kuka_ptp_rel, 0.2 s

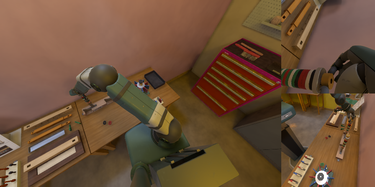R joints -43 50 87 -6 -47, 584 471 296, 54 -10 -84, 19 98 1, 15, tips 17 26 107, 17 67 108, 7 44 74. Torso joints 780. Base. Camera 5 150 978, 51 -18 -84, -33 -94 0

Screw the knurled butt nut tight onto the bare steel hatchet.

PTP_REL {A1 -0.45, A2 0.24, A3 4.95, A4 -13.02, A5 -11.36}
GRIP(15.7)
SET_thumb({thumb_x -1.1, thumb_y -3.7, thumb_z -0.1})
SET_index({index_x 0.4, index_y 0.5, index_z 0.1})
